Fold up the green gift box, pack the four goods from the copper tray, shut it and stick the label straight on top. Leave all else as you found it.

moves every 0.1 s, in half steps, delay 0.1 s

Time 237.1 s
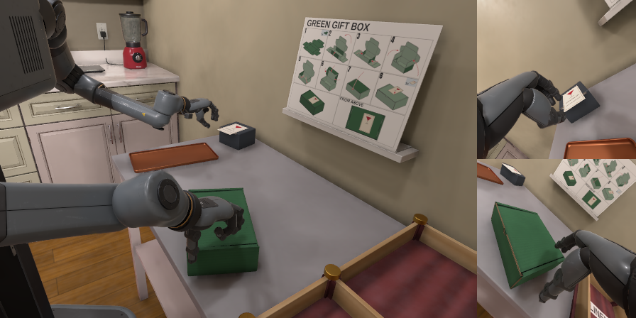C527 R492605363512598514568481571096t517490623i529602625m506604624r487540566e414526279 L476600528536585539443553438024t517473624i525433624m506433625r487460567e356557502

Re463560507
Re460564513
R500500500498500498500e459568519
Re456576529
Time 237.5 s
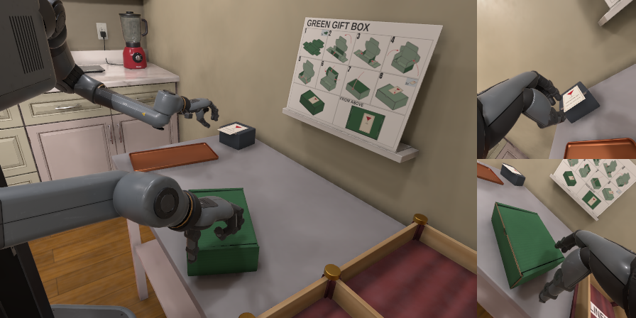C527 R492605363512598514568481571096t517490623i529602625m506604624r487540566e406539281 L476600528536585539443553438024t517473624i525433624m506433625r487460567e356557502

Re453580540
R502498498e455580551
R500500498e471554537
Re488520515
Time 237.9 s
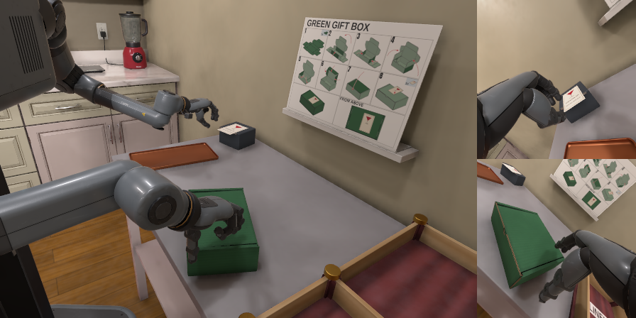C527 R492605363513598514568481571096t517490623i529602625m506604624r487540566e395558291 L475601528536585539443553438024t517473624i525433624m506433625r487460567e356557502

hold
hold
hold
L510518503511500489500
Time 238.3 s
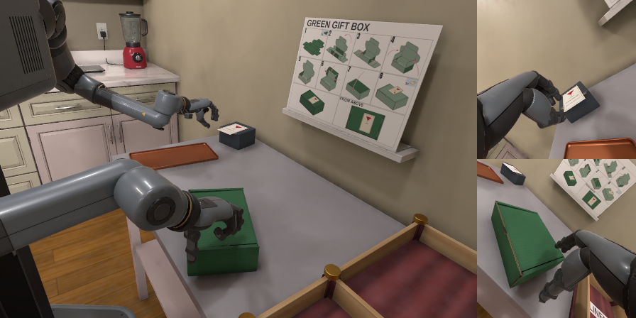C527 R492605363513598513568481571096t517490623i529602625m506604624r487540566e395558291 L476600528536585539443553438024t517473624i525433624m506433625r487460567e356557502

L519536506523500477500
L524544505527500475500
L524544505527500475500
L523538509525500477500
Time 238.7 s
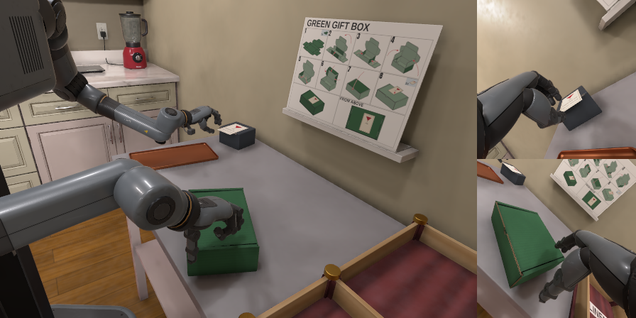C527 R492605363513598513568481571096t517490623i529602625m506604624r487540566e395558291 L480607530547571552452571448024t517473624i525433624m506433625r487460567e360562497

L523532511520500482500
L524522515514502488500
L524514519507502493500
R500500498 L523506523502500496500
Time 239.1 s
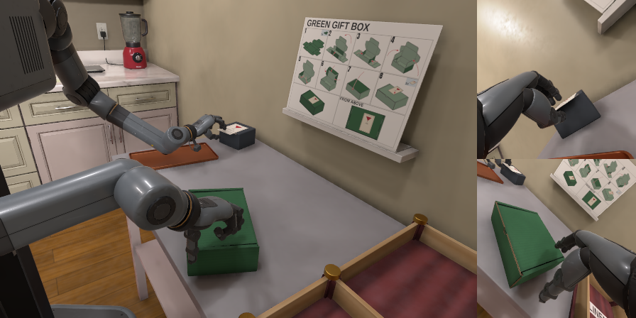C527 R492605363513598513568481571096t517490623i529602625m506604624r487540566e395558291 L486613533556557561462582458024t517473624i525433624m506433625r487460567e370566495

L521504523
L512500516
hold
hold
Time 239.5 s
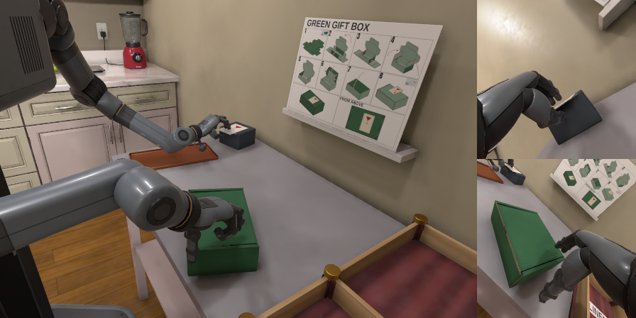C527 R492605363513598513568481571096t517490623i529602625m506604624r487540566e395558291 L489614537556556561462583459024t517473624i525433624m506433625r487460567e376566496

Lt500496500i500501501m500503500
L500500500t500494500i500504501m500505500
Lm500505500
Lt500495500i499507500m500505500
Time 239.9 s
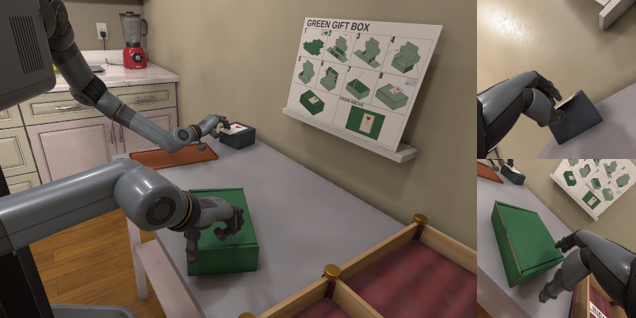C527 R492605363513598513568481571096t517490623i529602625m506604624r487540566e395558291 L489614537556556561462583459017t517469624i525435625m506437625r487460567e375566496

Lt500495500i499507500m500505500
Lt500495500i499507499m500506500
Lt500495500i499508499m500506500
Lt500495500i499507500m500506500
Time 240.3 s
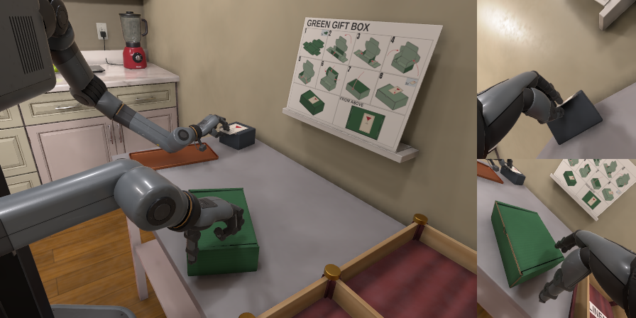C527 R492605363513598513568481571096t517490623i529602625m506604624r487540566e395558291 L489614537556556561462583459005t517464624i524444625m506443625r487460567e375566496

Lt500494499i500501499m500501499
Lt501493497i500503498m500504497
Lt501491496i500504497m500504497r500499498
Li500506498m500506498
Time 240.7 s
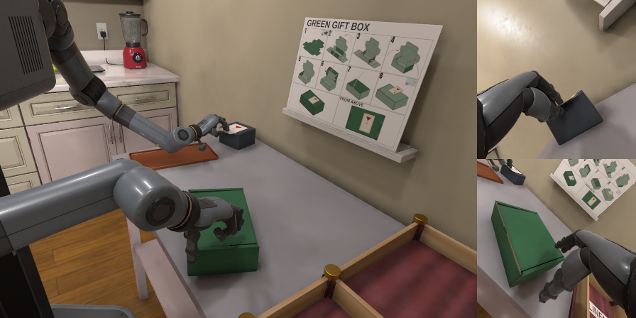C527 R492605363513598513568481571096t517490623i529602625m506604624r487540566e395558291 L489614537556556561463583459002t517462624i524444625m506443625r487460567e375566496

Lt501493498m500506498r500500497
Lt501492498i499506498r500500497
Li499507497m500506497r500500497
L500504500t501490497m500507497
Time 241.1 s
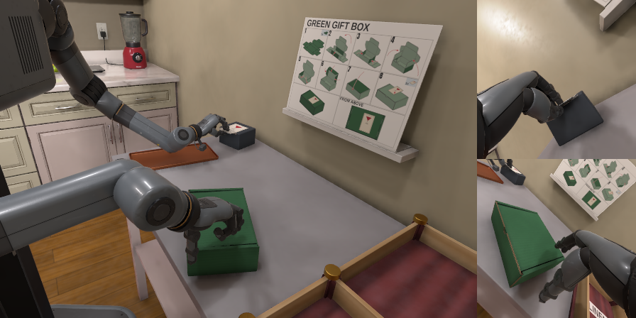C527 R492605363513598513568481571096t517490623i529602625m506604624r487540566e395558291 L489613537556555561463583459000t517461623i524445625m506444625r487459563e375566496

L502494502i499508497r500499498
L504482502t501489496m500508496r500499498
L503472504t502489496i499508497r500499498
L502466502t502488496i499508497m500507497
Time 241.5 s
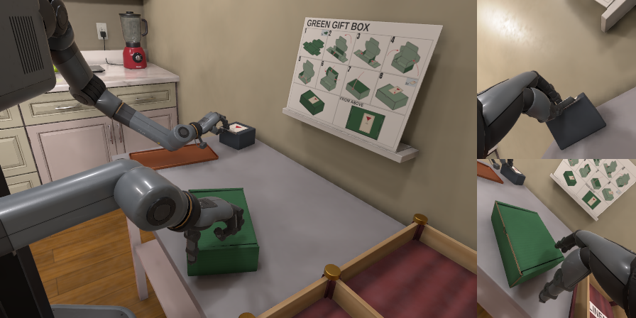C527 R492605363513598513568481571096t517490623i529602625m506604624r487540566e395558291 L490611538556556561462583459000t517459623i524446624m506446624r487458560e375565497

L498460498t502487495r500500499
L497460496t502486495i499509497m500507497r500500499
L491460491t502486494i499509496m500507496r500500498
L488460486t502484494i499510496m500508496r500499498
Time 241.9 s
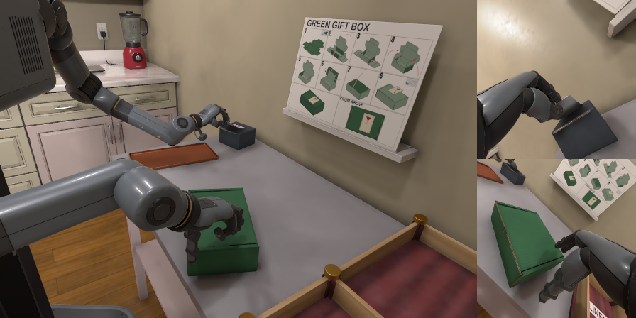C527 R492605363513598513568481571096t517490623i529602625m506604624r487540566e395558291 L489602537556556561462583458000t517459623i524447624m506447624r487458559e371564498

L482460482t503483493i499511495e471490506
L479458477e469490506
L474458469e464492500
L470462466e464494496
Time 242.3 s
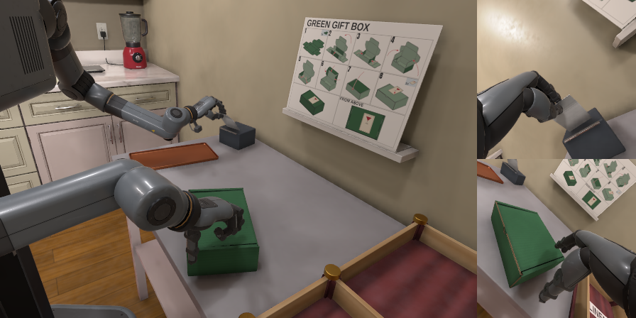C527 R492605363513598513568481571096t517490623i529602625m506604624r487540566e395558291 L485593532556556561462583458000t517459623i524447624m506447624r486457557e365562499

L480476479
L495492493
hold
hold
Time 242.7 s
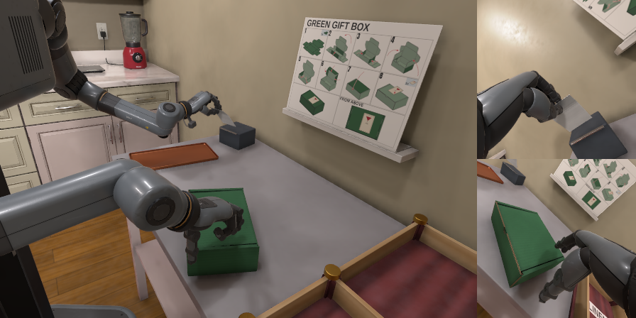C527 R492605363513598513568481571096t517490623i529602625m506604624r487540566e395558291 L482589529556556561462583459000t517459623i524447624m506447624r486457557e359561499

hold
hold
L497500457500506498500
L498500417502510498500
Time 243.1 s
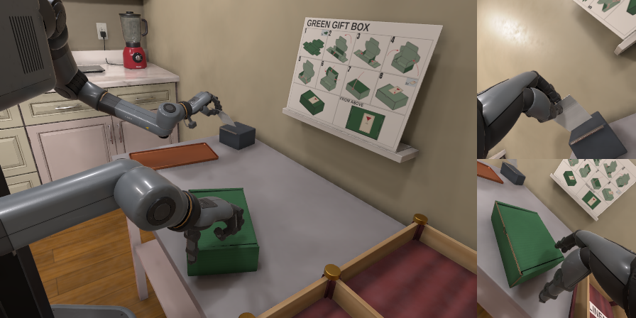C527 R492605363513598513568481571096t517490623i529602625m506604624r487540566e395558291 L482589528556556561462583459000t517459623i524447624m506447624r486457557e360561499

L500500403502512498500
L500500403500514498500
L500500403500514498500e500510486
L500500405502512498500e504512486
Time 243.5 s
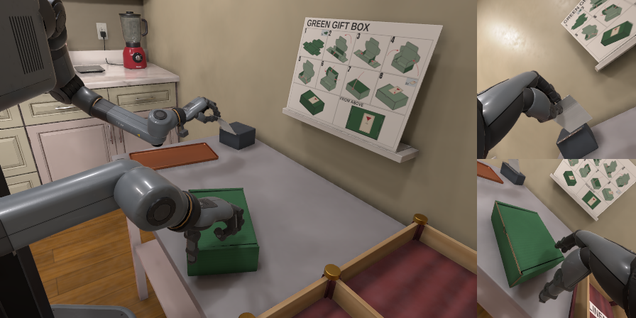C527 R492605363513598513568481571096t517490623i529602625m506604624r487540566e395558291 L482589503564554555460584464000t517459623i524447624m506447624r486457557e358564494

L500500405502512496500
L500502405500514496500
L500500405500514498500
L500500405500514498500
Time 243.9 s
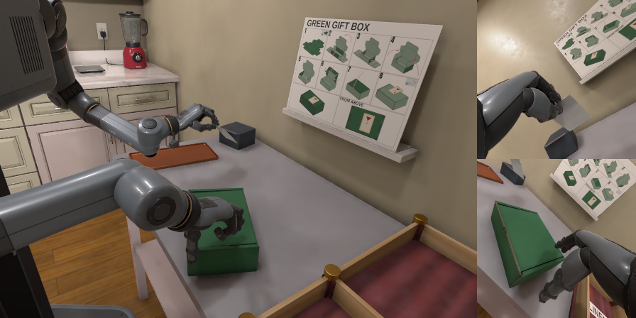C527 R492605363513598513568481571096t517490623i529602625m506604624r487540566e395558291 L482589485569552550459585468000t517459623i524447624m506447624r486457557e359567490

L500500405500512498500
L500500405502512498500
L500500405502514498500
L500500405500514498500
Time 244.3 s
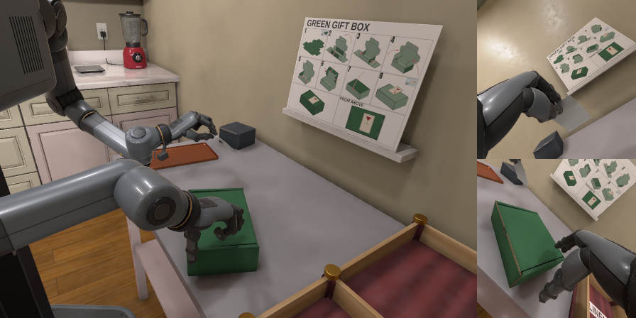C527 R492605363513598513568481571096t517490623i529602625m506604624r487540566e395558291 L482589463574551544457586473000t517459623i524447624m506447624r486457557e361571484

L500502405500514498500
L500500405500514498500
L500500405500512498500
L500500405502512498500
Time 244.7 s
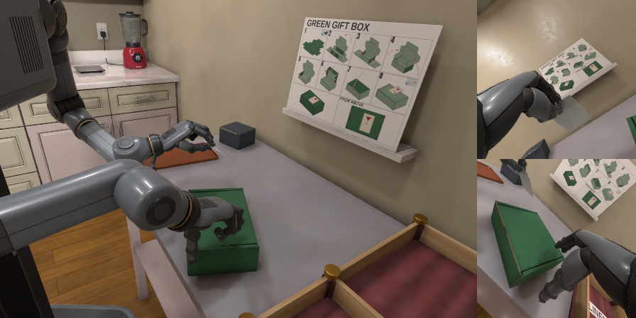C527 R492605363513598513568481571096t517490623i529602625m506604624r487540566e395558291 L482588442579549536456587478000t517459623i524447624m506447624r486457557e365575478

L500500405502514498500
L500500405500514498500
L500500405500514498500
L499500407500514498500
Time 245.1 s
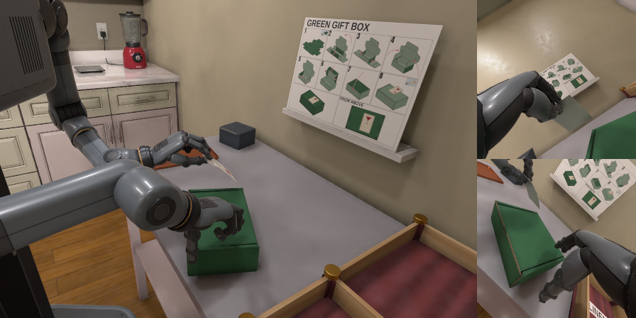C527 R492605363513598513568481571096t517490623i529602625m506604624r487540566e395558291 L482588418584547528456588484000t517459623i524447624m506447624r486457557e371579467

L499502407500514498500
L501504411500514498500
L503512426502512498500
L505522442502512498500
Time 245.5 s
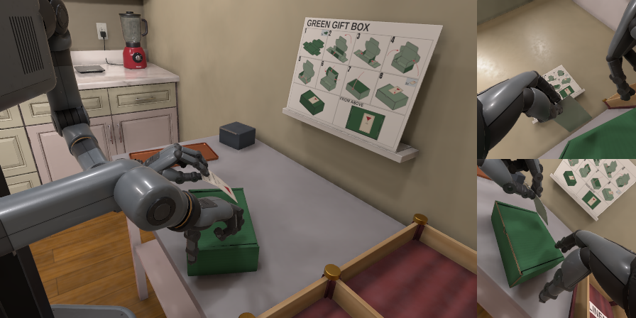C527 R492605363513598513568481571096t517490623i529602625m506604624r487540566e395558291 L482589400587545521456589489000t517459623i524447624m506447624r486457557e376580460

L505530458500514498500
L503536472500512498500
L498536484500508498500
L495532491500504496500
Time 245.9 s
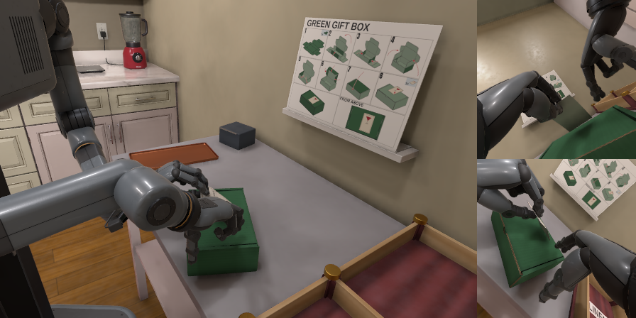C527 R492605363513598513568481571096t517490623i529602625m506604624r487540566e395558291 L483596391589543514457590493000t517459623i524447624m506447624r486457557e381580456

L493532495500502496500
L492528497500500496500
L494516499
hold
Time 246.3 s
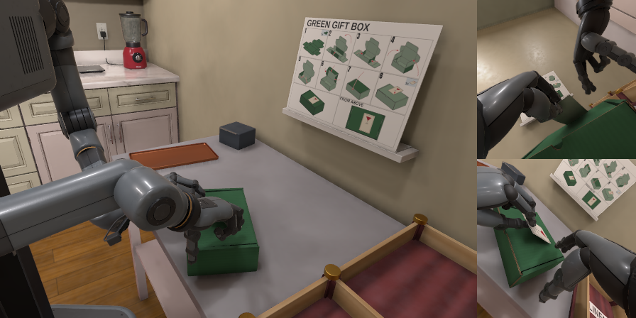C527 R492605363513598513568481571096t517490623i529602625m506604624r487540566e395558291 L481602390590540514460592494000t517459623i524447624m506447624r486457557e384580455

hold
L504504500500502502500
L508508499500502504500
L506512501499502508500
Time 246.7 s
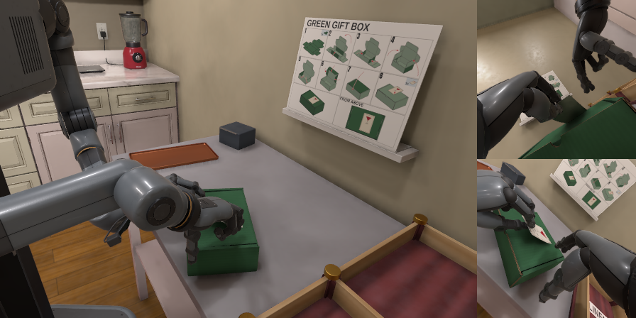C527 R492605363513598513568481571096t517490623i529602625m506604624r487540566e395558291 L482603390590542513459591494000t517459623i524447624m506447624r486457557e384580455

L500516500499500512500
L496518500499500512500
L496516500499500510500
L498510500
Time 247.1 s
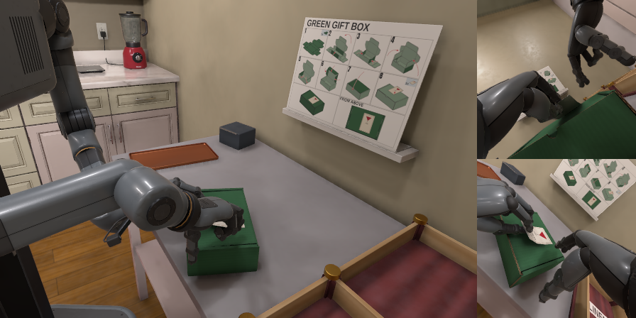C527 R492605363513598513568481571096t517490623i529602625m506604624r487540566e395558291 L482607390587548512452587494000t517459623i524447624m506447624r486457557e383580455

hold
hold
hold
R487504525511504507500 L502500500t503484494i499512495r500500499
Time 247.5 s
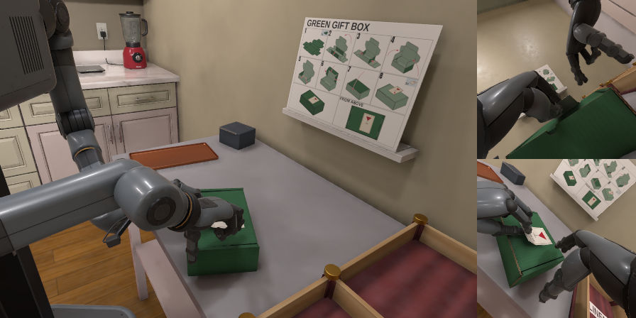C527 R492605363513598513568481571096t517490623i529602625m506604624r487540566e395558291 L482608390586550512451587493000t517459623i524447624m506447624r486457557e382580455

R476508549522508517500 L504500499500502500500
R471510559526510519500
R473512557524512519500
R476516549522510517500
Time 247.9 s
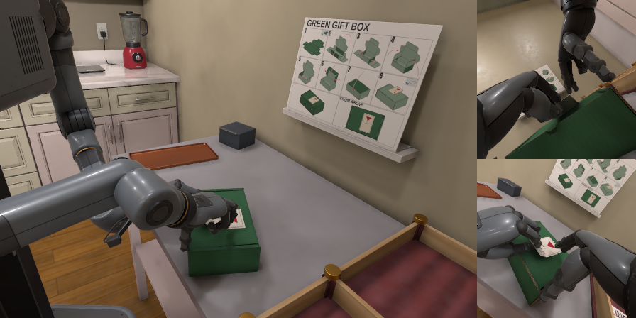C527 R486607376502595530575479562096t517490623i529602625m506604624r487540566e393564297 L482608389586550511451587494000t517459623i524447624m506448624r486457556e383580455

R481518540520508515500
R491524525517506510500
R498526514511504507500
R505522507505502505500
